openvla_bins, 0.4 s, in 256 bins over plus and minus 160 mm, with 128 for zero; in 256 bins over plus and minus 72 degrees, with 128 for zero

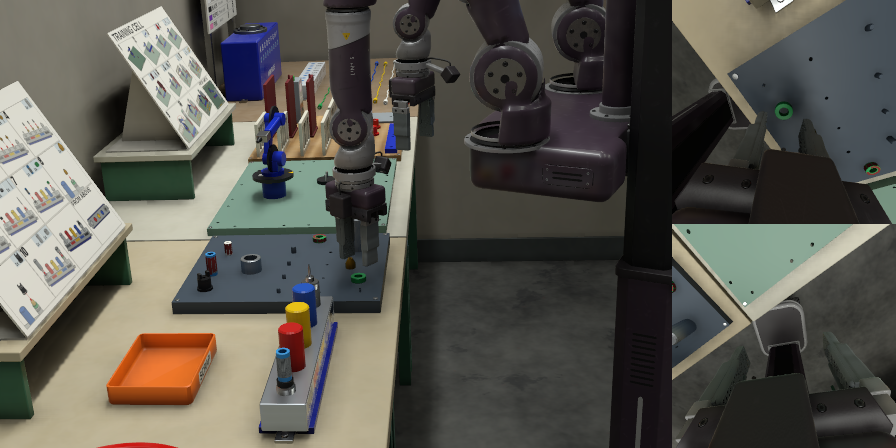R 155 -171 1845, 6 94 35, 50 -33 80, 94. L 38 50 1580, 6 93 35, -71 -21 67, 42. Base. Camera 648, -6 -94 -35

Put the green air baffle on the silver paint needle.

128 128 128 128 128 128 255 127 148 133 128 128 128 114 128 128 128
